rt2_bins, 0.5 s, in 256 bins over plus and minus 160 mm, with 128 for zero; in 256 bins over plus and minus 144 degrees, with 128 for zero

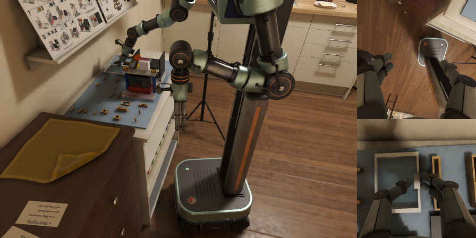R 552 -531 41, 47 -14 -87, -27 -96 0, 16, tips 0 -17 145, 12 16 147, -12 16 147. L 253 252 222, 0 0 -100, 0 -100 0, 100, tips 0 60 146, 12 -58 147, -12 -58 147. Base. Camera 330 958 789, -8 -77 -63, -100 9 2

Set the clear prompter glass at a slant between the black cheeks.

0 128 128 128 128 128 128 255 128 145 121 128 114 123 128 114 123 128 128 128 128 128 128 52 128 128 128 128 128 128 128 128 128 128 128 128
